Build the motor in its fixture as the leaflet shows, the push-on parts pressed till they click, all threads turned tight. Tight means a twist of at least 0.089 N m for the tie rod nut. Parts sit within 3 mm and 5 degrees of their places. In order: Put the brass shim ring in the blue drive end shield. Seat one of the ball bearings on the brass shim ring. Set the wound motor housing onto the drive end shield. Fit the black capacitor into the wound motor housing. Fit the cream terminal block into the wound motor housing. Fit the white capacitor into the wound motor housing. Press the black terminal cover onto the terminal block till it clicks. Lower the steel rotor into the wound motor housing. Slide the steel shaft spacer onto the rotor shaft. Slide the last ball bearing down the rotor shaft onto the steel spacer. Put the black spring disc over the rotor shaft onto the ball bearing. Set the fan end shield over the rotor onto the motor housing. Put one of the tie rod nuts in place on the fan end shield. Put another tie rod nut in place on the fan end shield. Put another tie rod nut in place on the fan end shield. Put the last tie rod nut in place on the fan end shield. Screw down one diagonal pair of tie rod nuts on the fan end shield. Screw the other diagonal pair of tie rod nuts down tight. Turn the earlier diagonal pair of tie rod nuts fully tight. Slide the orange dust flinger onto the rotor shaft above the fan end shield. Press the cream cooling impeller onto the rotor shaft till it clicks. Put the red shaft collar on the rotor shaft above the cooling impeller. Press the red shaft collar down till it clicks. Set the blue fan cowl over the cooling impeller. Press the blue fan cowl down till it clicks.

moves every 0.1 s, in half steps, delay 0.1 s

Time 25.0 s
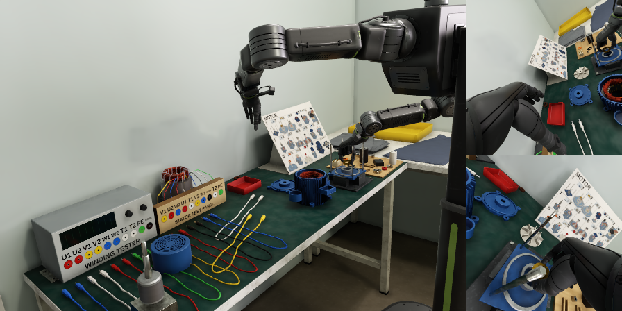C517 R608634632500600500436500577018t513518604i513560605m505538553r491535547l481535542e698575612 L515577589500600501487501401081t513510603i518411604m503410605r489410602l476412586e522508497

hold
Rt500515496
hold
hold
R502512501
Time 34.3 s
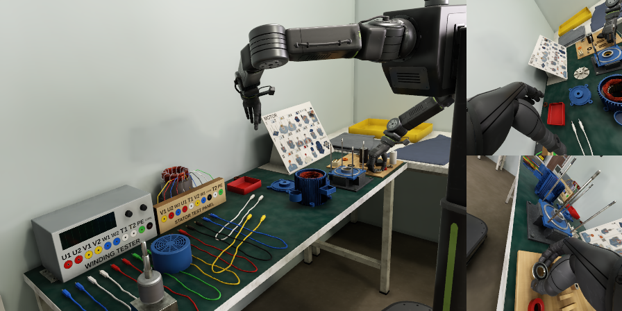C517 R647652650500600500402500479030t513517604i520560605m505560605r492534555l482533549e713561623 L515577589500600500487500401081t513510603i518411604m503410605r489410602l476412586e522508497

R501480498t501516496i499492498m500492497r500500498l501501498
R500460500r500500498e519470516
R496434500500498500500r500500498l500500498
R487416500500494500500r500500498l500500498
R471396499500490500500
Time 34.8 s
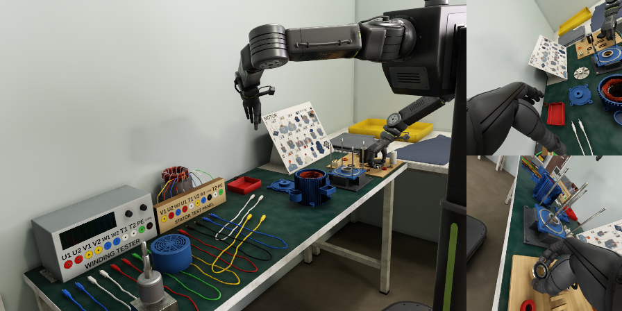C517 R646645650500600500402500478029t513518604i520560605m506560605r492534551l482533546e716557625 L515577589500600500487500401081t513510603i518411604m503410605r489410602l476412586e522508497

R456384499499486502500r500500498l500500498
R443378494499482502500
R436378489500480500500
R429382481500478500500r500501498l500501499
R425388472500476500500e466472533
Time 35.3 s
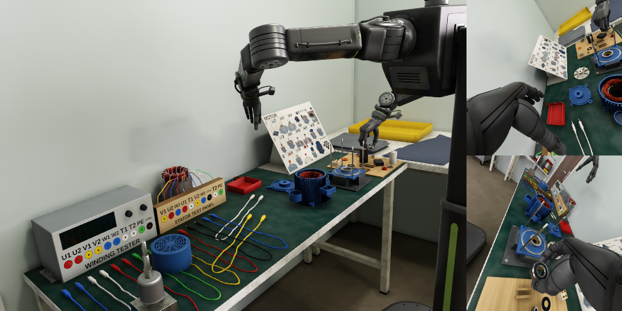C517 R636621649500600501406500467029t513518604i520559605m506560605r492534549l482533544e718547631 L515577589500600500487500401081t513510603i518411604m503410605r489410602l476412586e522508497

R416396461498474499500e450480534
R411408454498472499500e435488533
R408432446498468499500e423500529
R413460442497466501500
R429496441499468502500
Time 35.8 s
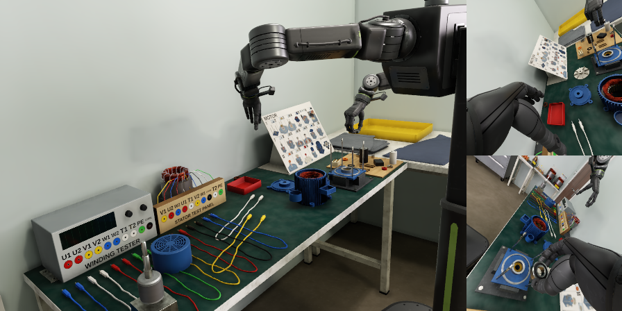C517 R617602640501600500414501449029t513518604i520559605m506560605r492534548l482534543e708543637 L515578589500600500487500401081t513510603i518411604m503410605r489410602l476412586e522508497

R448528448499472502500
R471558464502480501500
R488576479
R498586490
R502592496
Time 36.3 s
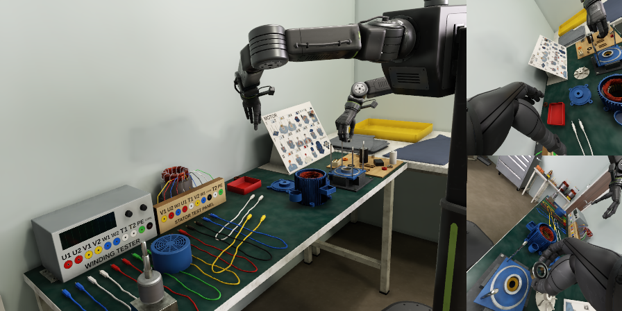C517 R608609632500600500424500436029t513518604i520559605m506560605r492534548l482534543e696549637 L515577589500600500487501401081t513510603i518411604m503410605r489410602l476412586e522508497

R503594499
R503594499
R503590499
R503580499
R503554499e478518487
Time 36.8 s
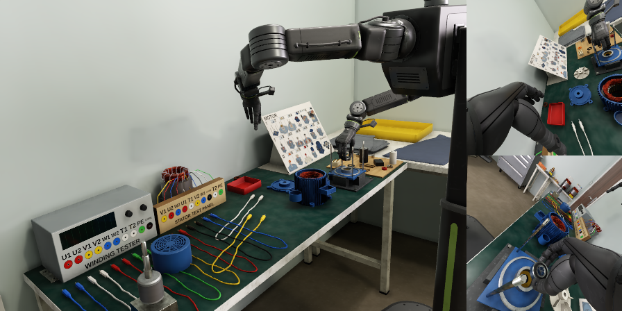C517 R608631632500600500424500435029t513518604i520559605m506560605r492534548l482534543e691557632 L515577589500600500487501401081t513510603i518411604m503410605r489410602l476412586e522508497

hold
hold
hold
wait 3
R504502500498500499500
R506508501
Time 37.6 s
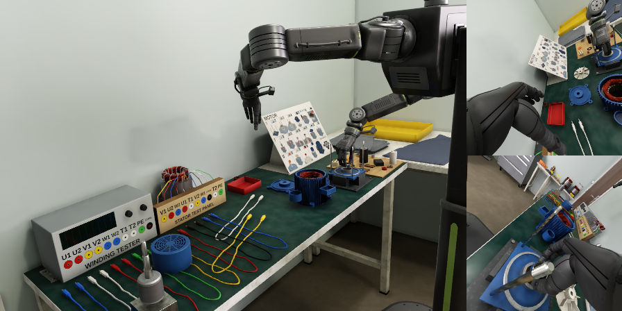C517 R608636632500600500424500435029t513518604i520559605m506560605r492534548l482534543e688560630 L515577589500600500487501401081t513510603i518411604m503410605r489410602l476412586e522508497

R504516500t502515497r500501499l500501499
R504522500
hold
R503508499
hold
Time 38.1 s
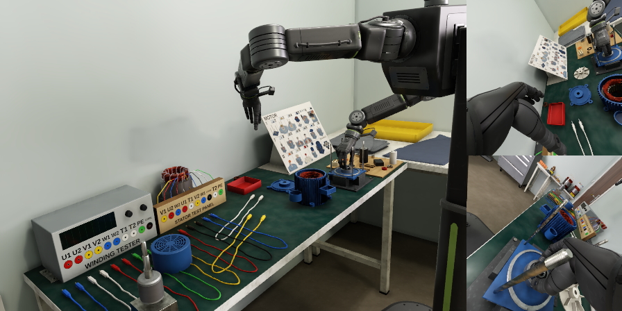C517 R609639632501600499424500435029t514518605i520559605m506560605r492535547l482535542e687561629 L515577589500600500487501401081t513510603i518411604m503410605r489410602l476412586e522508497

hold
Rt501512498i499494499m500494499r500501500
Rt500504500i500498500m500498500r500501500
Rt500499500i500501500m500501500r500499500
Rt500499500i500501500r500499500
Rt500498500i500502500m500502500
Rt500498500i500503500m500503500
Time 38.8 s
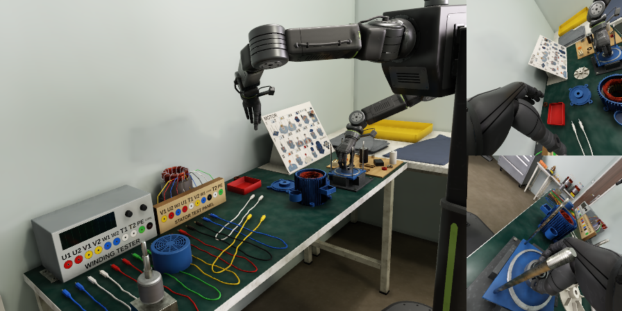C517 R609639632501600500424500435032t513516605i520561605m506561605r492535547l482535542e687561629 L515577589500600501487501401081t513510603i518411604m503410605r489410602l476412586e522508497

Rt500496500i500505500m500505500
Ri500505500m500505500
Ri500503500m500504500
Ri499500500m500503500
Ri500499500
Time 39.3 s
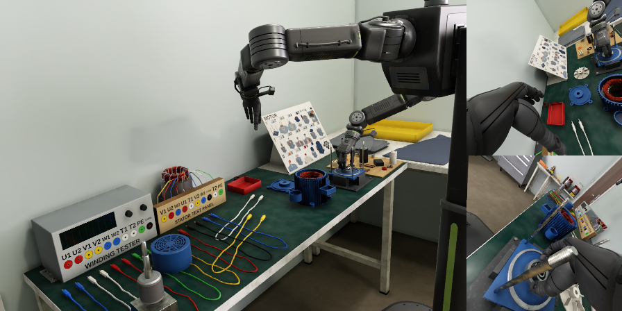C517 R609639632501600500424500435041t513512605i520566605m506565605r492535547l482535542e687561629 L515577589500600500487501401081t513510603i518411604m503410605r489410602l476412586e522508497

R502488501
R500478500499500502500m500500501r500500502l500499501
R502478501t500501500m500499501r500499503l500498504
Rr500499506l500499503
R503494499m500499500l501499505
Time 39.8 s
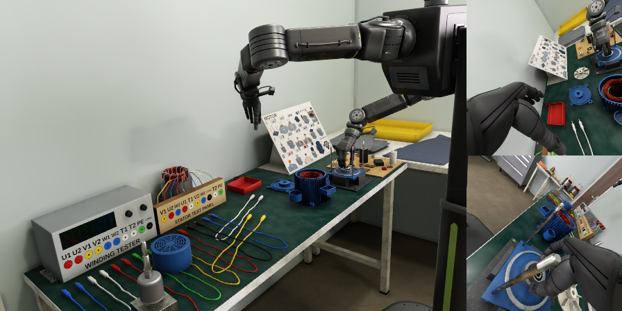C517 R609637632500600499424500435041t513512605i520565605m506566606r492534549l481534545e688560630 L515577589500600500487501401081t513510603i518411604m503410605r489410602l476412586e522508497

Rt499500500
Rr500500502l501499503
Rr500500502
Rt500506500i500495500m500494500r500500502l500500502
Rt500512500i500489500m500488500
Rt500512500i500488500m500488500l500500501
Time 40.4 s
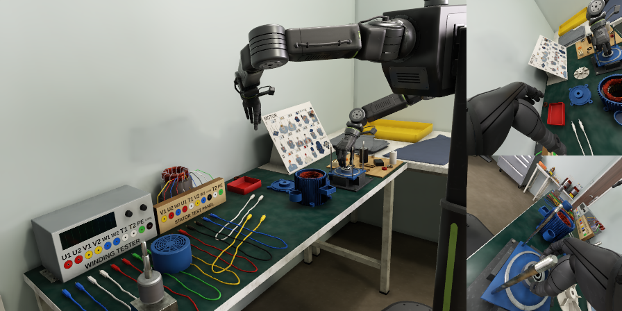C517 R609637632500600499424499435039t513514605i520564605m506565605r492534555l482533549e688560630 L515577589500600500487501401081t513510603i518411604m503410605r489410602l476412586e522508497

Rt501515497i499493499m500493498r500500499l500500499
Rt500501500i500499500m500498500r499500500l500499500
Rt500507498i499496499m500496499l500500499
R503502499t502523490i498487496m499487495r500500499l500500499
R503510499t500504499i500498500m500498499r500500501l500501500
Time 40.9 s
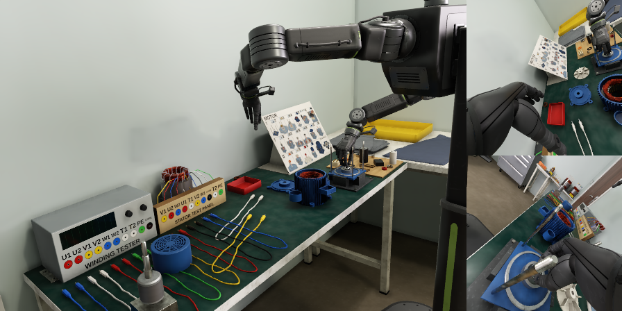C517 R609637632500600499424499435014t513527604i520554605m506553605r491534555l482532550e688560630 L515577589500600500487501401081t513510603i518411604m503410605r489410602l476412586e522508497

R502516501t500493502i501503501m500503501l500500501
R502516501r500500501
R504516500t499490503
R506520501t498489503
R506526501t498487504
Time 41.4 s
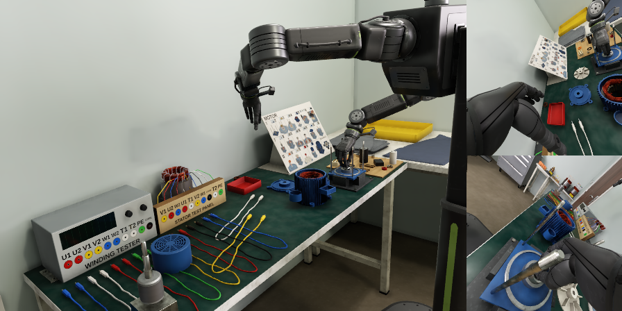C517 R608638632500600499424499435005t514535602i520552605m505552605r492534556l482533550e687561629 L515577589500600501487501401081t513510603i518411604m503410605r489410602l476412586e522508497

R506530501t498485504
R506532501t499484504i500501501
R512532503t499482504
R513532504t498480504i500501501
R515530505503500499500t498480504i500503502m500502502
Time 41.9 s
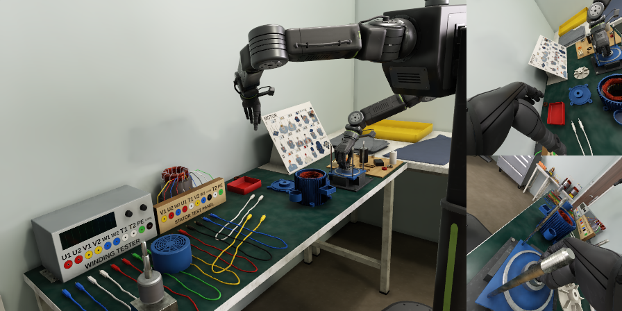C517 R607640632499600498424498435005t513533603i520551604m505551604r492534556l482533550e685562628 L515578588500600501487501401081t513510603i518411604m503410605r489410602l476412586e522508498

Rt498478504
Rt498477503i501504502m500503502
R516530508t499476503i501505502
Rt499475503i501506503m500504502
Rt498473502m500505502
Rt498472502i501507502
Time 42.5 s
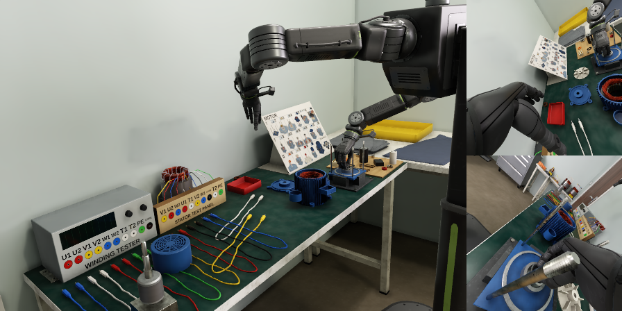C517 R607640631498600499424498435005t513532603i519550604m505551604r492534556l482533550e685562628 L515577588500600501487501401081t513510603i518411604m503410605r489410602l476412586e522508498

Rt498471502i501509502
Rt498470503i502510503m501504502
Rt498469502i502510503
Rt498468502i502511503 Lr500501500
Rt498466502i502511503 Li501500500m501500500r500517501l501507503
Rt498465502i502512503 Li502500500r501544490l503531505
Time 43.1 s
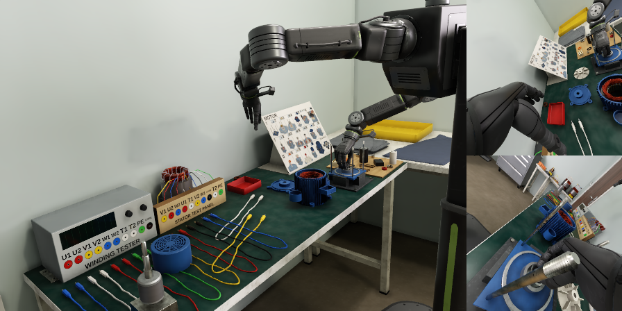C517 R607640631498600499424498435007t513532603i520549604m505552605r492534556l482533550e685562628 L515577588500600501487501401081t513510603i518411604m503410605r489410602l476412586e522508498

Rt498464501i502513503 Lm502500500r502553464l506551489
Rt498463501 Lr502538456l505546465
Ri502513503m500504502 Ll504524460
Ll501504475
Ll500499491
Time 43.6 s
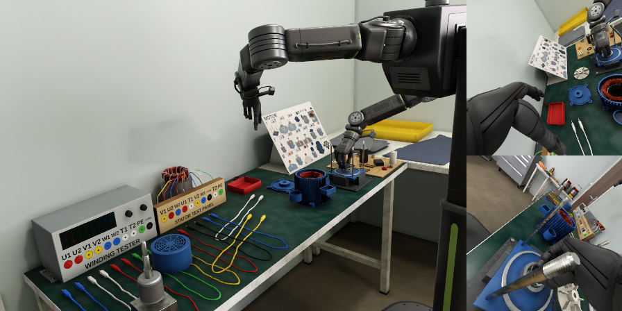C517 R607640631498600499424498435007t513532603i520551605m505552605r492534556l482533550e685562628 L515577588500600501487501401081t513510603i520411604m505410605r491467565l483467567e522508498

R518526509t499460500i502517502m500508502 L506502505500502500500t500498501i500505501m500503500r500499496
R518502509t499454498i501524501m500515502 L519518503501512498500t500492501i500511501m500508500
R518472509t500449496i501532499m500522501 L535536501502524496500t500489501i500514501m500512500l500500499
R517436511t502448495i500522498m500523499 L552554499505534494500t500488501i500512500m500512500
R516406508t503454493i499500499m500507498e537452534 L567566495509540491500t500488500i500510500m500512500
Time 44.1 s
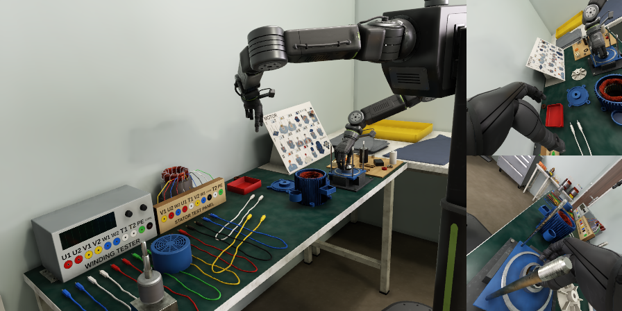C517 R607638631499600499424499435031t513525605i521572606m505565607r492534556l482533550e687562629 L517580588501600501481502402071t513504604i520422606m505418605r492466556l482467550e522509498

R508388502t503488497i499491500m500497499 L577576493512542490500t500490500i500504500m500505500
R502382496t500519503i500490501m500493500 L579584488512542488500t500496500i500503500m500505500
R499390493t499525504 L579592485514540489500t500499500m500501500
R497402492t498519502 L581594489513540491500t501485498i500508499m500508498r500500499l500500499
R486430484496500503500t498510500i500499500 L583594489515540492500t500499500i500501500m500502500r500500501l500501500
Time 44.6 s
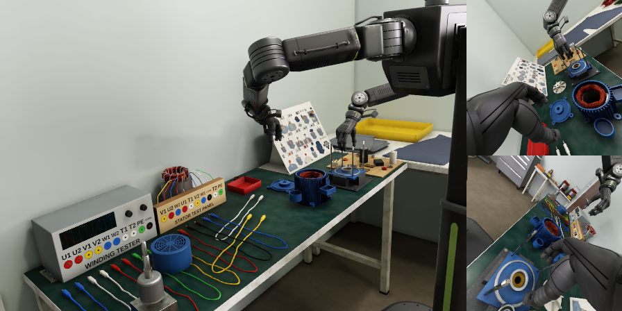C517 R609616633499600500424500436057t514500604i520570605m505569605r492534556l482533550e695552636 L532596588510599507454511412050t513492605i520430605m505429605r492466555l482467550e522518502

R472462471493502505500 L584594492514542494500t500487498i500507499m500508499r500500499l500500499
R449496449491502509500 L580592490516542494500t499506500i500497500m500498501r500500501l500500501e514572536
R431518431489502513500 L572590489516540494500e519576534
R417530419489502514500 L556582490515534496500e523574527
R412534417489504514500 L539572492512526497500m500499500
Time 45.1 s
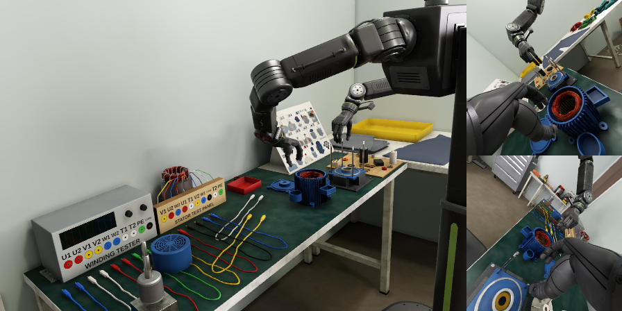C517 R603609627496600497423495436047t512510604i520569605m505569605r492534556l482533550e691552636 L547614586517598512433521429038t513485604i520435605m505434605r492466555l482467550e524533508

R409538418489504514500e430544466 L522548495
R411540419490504515500e425542461 L512524497
R413542422489504517500e426542455 L505506498
R420542427490504515500
R439546443492502512500
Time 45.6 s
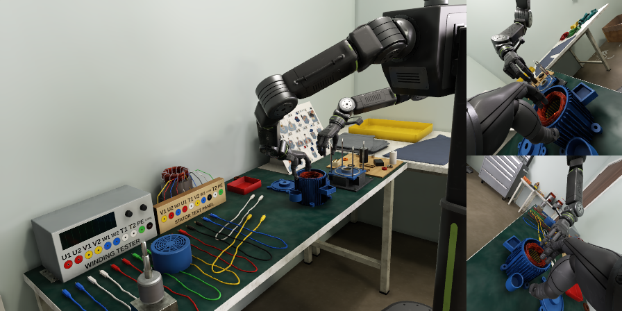C517 R582617608485598488423481439046t512510604i520569605m505569605r492534556l482533550e677561629 L554626586521596516424526441046t512490604i520432605m505431605r492466556l482467550e527542511

R460548463496502509500
R481536480
hold
hold
hold
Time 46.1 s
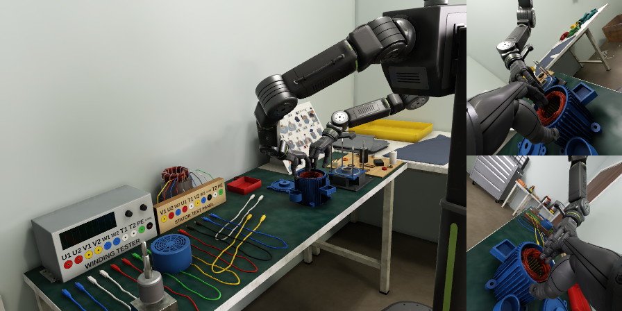C517 R572625600479597484424474441046t512510604i520569605m505569605r492534556l482533550e668567621 L554626585521596516424526441046t512490604i520432605m505431605r492466556l482467550e527541511

hold
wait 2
R504510502 L502510501499502502500
R505522504 L502522501
R505534504 L502532501e514534511
R504540502 L502538501
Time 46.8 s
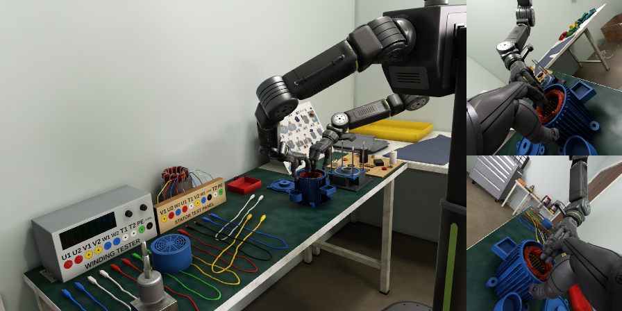C517 R573628600479597484424474441046t512510604i520569605m505569605r492534556l482533550e668567620 L554628586520597516423526441046t512490604i520432605m505431605r492466556l482467550e528542512

R503542499 L500540500
R503540499 L503536499
R503528499 L503526499
hold
R504504502500500500500
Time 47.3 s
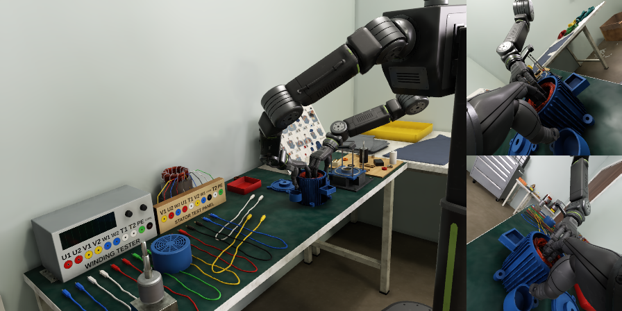C517 R573636600479596484424474441046t512510604i520569605m505569605r492534556l482533550e666570615 L554636586521597516423526441046t512490604i520432605m505431605r492466556l482467550e531549514

hold
R503498499
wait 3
Rt500505500i500495500m500495500 Lt500494500i500505500m500505500
hold
Ri500495500m500495500 Li500505500m500505500
Rt500504500i500495500m500495500 Lt500496500i500504500m500505500
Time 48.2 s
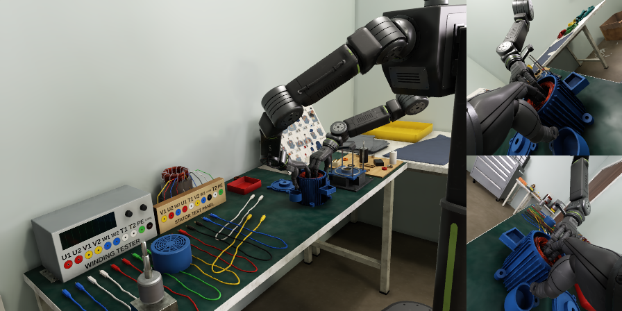C517 R573636600479597484424474441042t512512604i520567605m505567605r492534556l482533550e665570615 L554636586520597516423526441041t512488604i520434605m505434605r492466556l482467550e531549514

Rt500504500i500495500m500495500 Lt500497500i500499500m500505500
Ri499500500m500501500 Lt500497500i500499500m500499500
Rt500504501m500501500 Lt500497500m500499500
Rt500499500i500498499m500498499 Lt500496500
Rt501512497i500490498m500491497r500500499l501500499 Lt500499500
Rt502525491i499483496m499485495r500500497l501500498 Lt501488498i500506499m500507498r500500498l500500499
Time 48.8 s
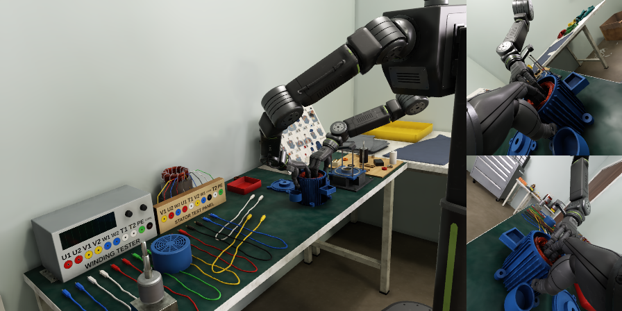C517 R573636600479597484424474441034t513518605i520564606m505564606r492534556l482533550e665570615 L554636586520597516423526441033t512482604i520436605m505436606r492466556l482467550e531549514

Rt504534486i498479494m499481493 Lt502475492i499513497m499514495l500500498
Rl501500498 Lt504466486i498518496m499519493r500500497l501500498
R504492500r500500498l501500498 L503492499l501500498
R504480500m499481493r500500498 L503480499t504467485i499518495m499519493r500500498l501500498
R503460499r500500498l500500498 L502460501i499518495r500500498
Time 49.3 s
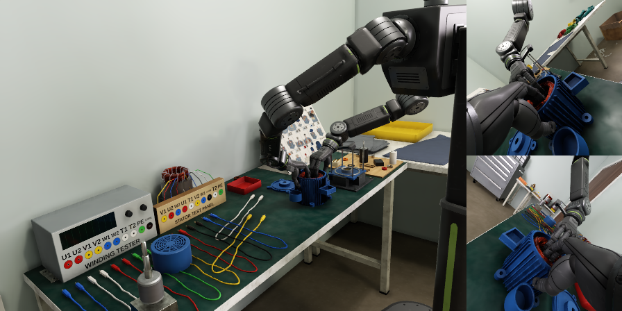C517 R573636600480597484423474441029t512520604i520561605m505562605r492534552l483533547e665570615 L554636586520597515423525441029t513479604i519438605m505438605r492466553l483467548e531549514

R504436500 L502436501r500500498l500500498
R504410500t504534485m500482493r500500498l500500498e518468545 L503410499
R505394498 L504384495r500500498l500500498
R504374500 L504374497
R504372500r500501498l500501499 L502374496
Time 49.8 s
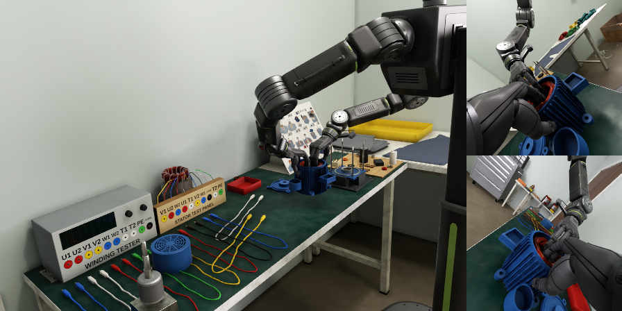C517 R573622601480597484423475441029t512520604i520561605m506561605r492533550l482533545e669566622 L554622586519597515423525441028t513479604i519437605m505437606r492467550l482467545e527542510

R506372501 L503376499r500499498l500499498
R508378502 L504378500
R515382510 L513382509e489452486
R530390521499498502500 L529390519501498498500e490458502
R547406536499496502500t505533486r500501499l500501499 L549406533501496498500t503468486i499519495r499499499l500499499e491468518
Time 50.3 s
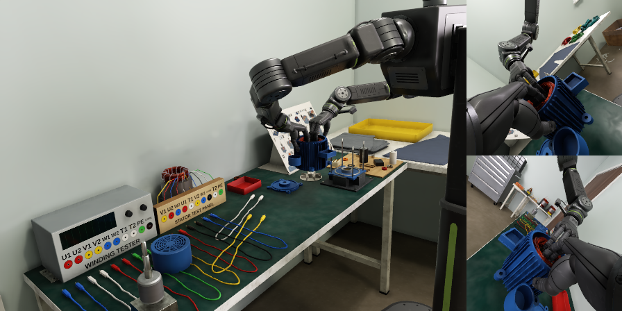C517 R573599602480597485423475441029t512520604i520561605m506561606r492534548l482534544e672558631 L554599587520597515423525441028t513479604i519437605m505438606r492466548l482466543e524529502

R565426554497492501500 L566426548501492498500e493482537
R575446566497490501500 L579446557501490498500e494490553
R581458571497490501500 L586458562503490499500e496494567
R583466572499490502500 L589466564503490499500e498492577
R585468573499490502500 L589468564503490499500e502488588
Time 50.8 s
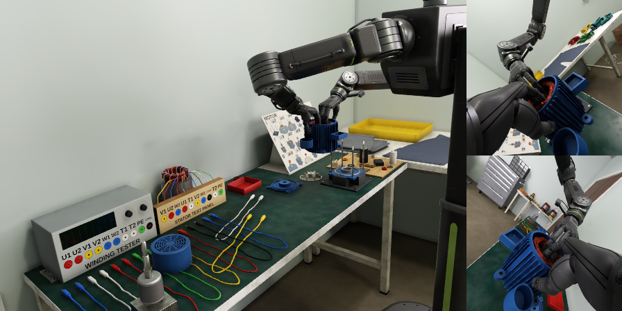C517 R586587614481597483427475437029t513520604i520561605m506561606r492535547l482535543e683551637 L568587598519597516426525437028t512479604i519438605m505438606r491465547l482465543e522525510

R585468573499490502500 L590468562503490499500e506480597
R585470573499490502500 L590468562503490499500e512474604
R585470573499490502500 L589468564503490499500e516470604
R585470573499490502500 L589470564503490499500e523476603
R584476570499490502500 L588476561503490499500
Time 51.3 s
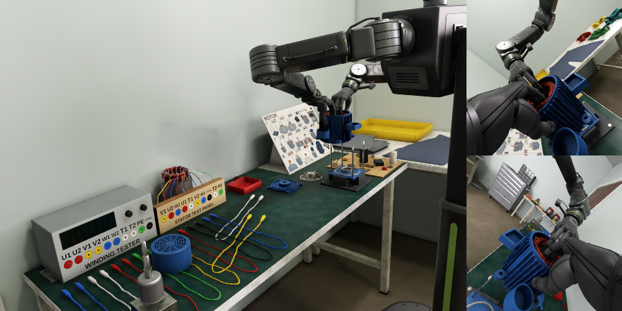C517 R603583629482597482431474432029t513520604i520561605m506561606r492535547l482535543e697546639 L586583612518597517431524432028t512478604i519438605m505437606r491465547l482465543e523521529

R580490568500490500500 L587488558503490499500
R567508555 L570508548503492499500
R543528534 L546528529
R523530516e499508497 L523530511
R507518504e494506499 L509518500
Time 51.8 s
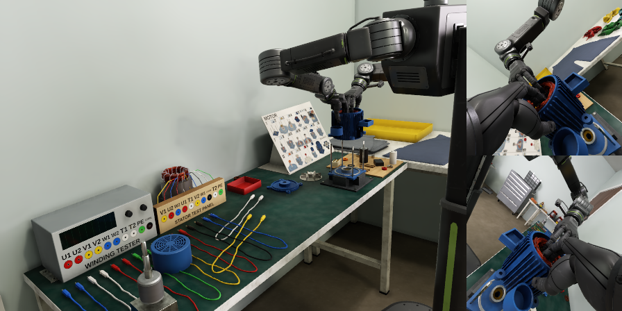C517 R617586641483597481435474429029t513520604i520561605m506561606r492535547l482535543e704543638 L601586623517597517434524428028t512478604i519438605m505437606r491465547l482465543e530525546

Re493502501
R502492496499500502500
hold
hold
hold
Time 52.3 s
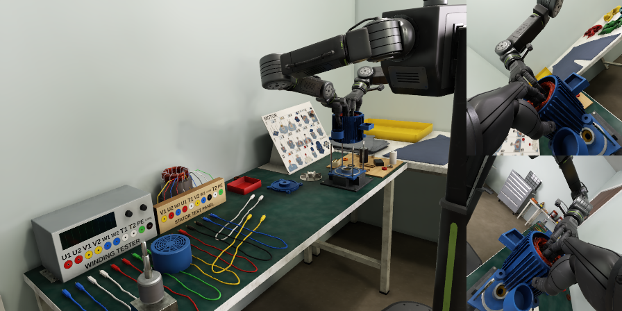C517 R617589642483597481435474428029t513520604i520561605m506561606r492535547l482535543e704545637 L601589624517597518435524428028t512478604i519438605m505437606r491465547l482465543e531528547

hold
hold
hold
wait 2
R489476486 L488476483
R473468473 L472466471
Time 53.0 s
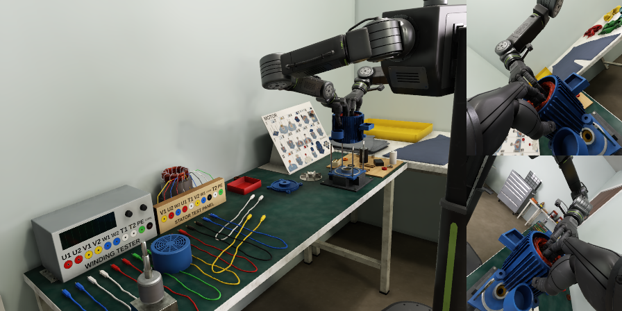C517 R617589642483597481435474428029t513520604i520561605m506561606r492535547l482535543e704545637 L601589624517597518435524428028t512478604i519438605m505437606r491465547l482465543e531528547

R451468454500504500500e471500508 L449466453503504499500
R437476438500506500500e463506507 L431476440
R428484429499506502500e455510505 L420484432503506499500
R424486427499506502500e449512504 L419488429501506498500
R424488427499508502500e444514501 L419488429501508498500
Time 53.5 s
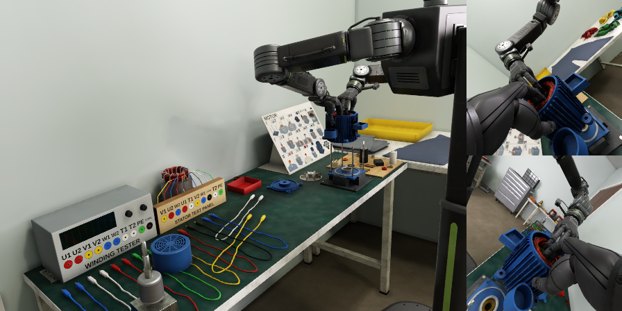C517 R609586635483597481434475430029t513520604i520561605m506561606r492535547l482535543e699545638 L593586617517597518433525430028t512478604i519437605m505437606r491465547l482465543e525520537

R424488427499508502500e440514500 L421490430503508499500
R427496426499508502500m498481491r499501499e437516496 L421496430503508499500
R429506427499508502500e436518493 L422506431503508499500
R433524432499508502500e439524488 L427524435501508498500
R440542440499508502500e443530481 L435542442501508498500
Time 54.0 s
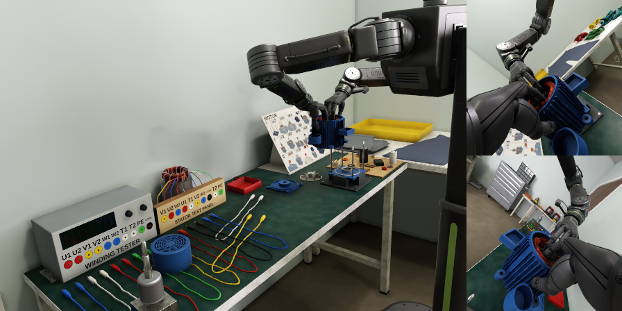C517 R591587618482597482430475433029t513520604i520561605m505561606r491536547l482535543e687549638 L574587602518597517430525434028t512478604i519437605m505437606r491465547l482465543e522521517

R451560449499508502500e452536474 L446560451500508500500
R461572457499508502500e459540469 L455572460500508500500
R467580462500508504500e463542466 L461580465
R471582464500508504500e465542463 L464582469503506499500
R473584464501508503500e463540462 L466584470503506499500
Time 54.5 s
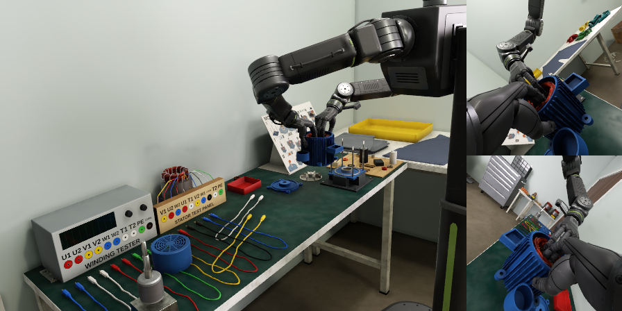C517 R580601608482597483427475437029t513520604i520561605m505561606r491536547l482535543e677556632 L561601592519597516426525437028t512478604i519437605m505437606r491465547l482465543e523529508

R472584466499508502500e460540458 L467584468502508501500
R476582471499508502500e463538457 L473582473
R483578476e466536456 L478578481502504501500
R492574485e471532459 L488574488
R499568493e475528461 L495568491
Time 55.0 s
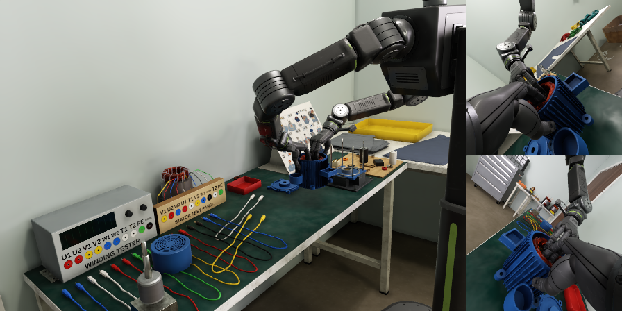C517 R573621601481597484424475440029t513520604i520561605m505561605r491536547l482535543e670565624 L554620587520597515423525441028t512478604i519438605m505437606r491465547l482465543e526539509

R504556495t503532487i498480494e480524468 L503554495
R505540498e480518477 L504540497
R505526498e486512484 L502528496
R503518499e484508488 L501518498
Re489504490
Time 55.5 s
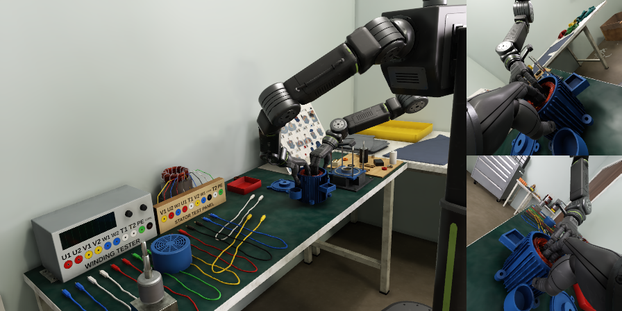C517 R573634601481597484423475441029t512520604i520561605m505561605r491536547l482535543e667570617 L554634586520597515423525441028t512478604i519437605m505437606r491465547l482465543e530547513

R504498500 L503498499
hold
hold
hold
R504502497t502518495i499490497m500490496 L504502497t501483495i499510498m500511497
Rt499500500i500499500m500499500 Lt500501500i500501500m500501500
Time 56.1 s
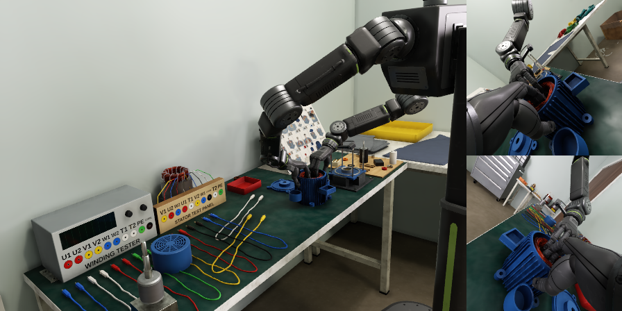C517 R573636601480597484423475441029t512520604i520561605m505561605r491536547l482535543e666570616 L554636586520597516423525441028t512478604i519438605m505437606r491465547l482465543e531549513

Rt500499500i500501500m500501500 Li500499500m500499500
Rt500499500i500501500m500501500 Lt500501500i500498500m500498500
Rt501498500i500502500m500502500 L503500499t500501500i500498500m500498500
Rt501498500i500502500m500502500 Lt500502500i500498500m500498500
Rt501491500i500507500m500507500r500499503l500500502 Lt501510500i500493500m500494499r500501503l500501503
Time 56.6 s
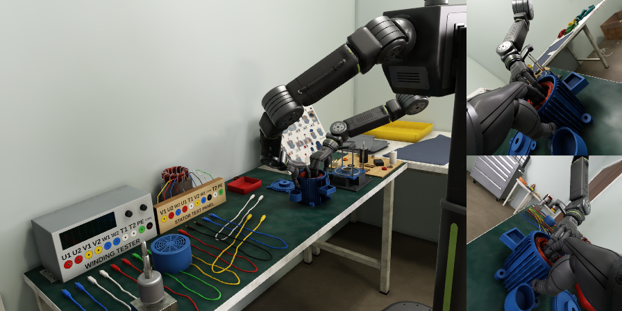C517 R573636600480597484423474441034t512517604i520564606m505563606r491536547l482535543e665570615 L554636586520597516423526441034t512481604i519435606m505435606r491465547l482465543e531549514

Rt500493500i500505500m500505500l500499503 Lt501509500i501495500m500496499
Rt500495500i500502500m500502500r500498506l500498505 Lt501506500i501498499m500499499r501502504l500502505
Rt500499500r500499503 Li500502500r500500505l500501502
R503486499t500501500l500500502 L503486499i500503500r500500504
R503464499r500500502l501500501 L503464499l501500501
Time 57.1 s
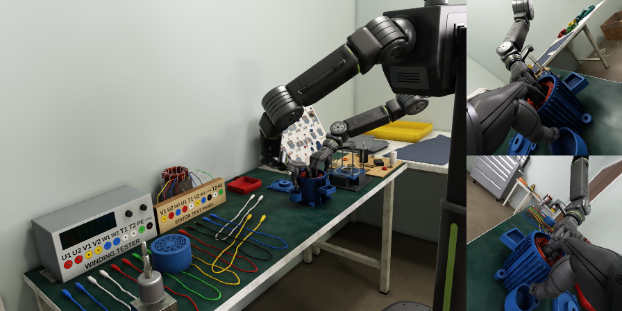C517 R573636600480597484424474441046t512510604i520568606m505568606r491534552l481533547e665570615 L554636586520597516423526441046t513489604i520430605m505431605r492467552l481467547e531549514

R503446499l501500501e515480534 L503446499r500500502
R504438500 L503438499
R503448499r500500502l500500501 L503448499l500500501
R503468499l500500501 Ll500500501
Ll500500501
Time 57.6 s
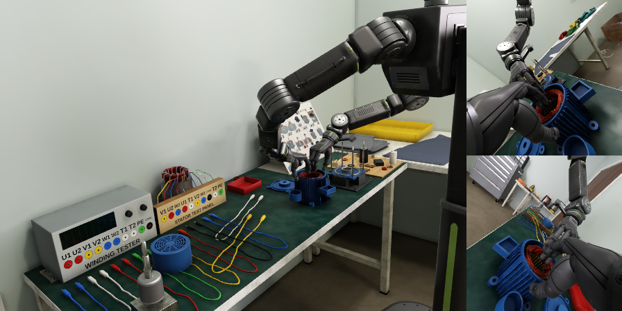C517 R573627600480597484423474441045t513511604i520568606m505568606r491534554l482533549e668567621 L554627586520597516423525441045t513489604i520432605m505432605r492466555l482467548e528544510

Ll500500502
hold
hold
R504498500t500499500i500501500m500499499
Rt500495501i498506501m500490495
Rt500487501i496514501m499477483
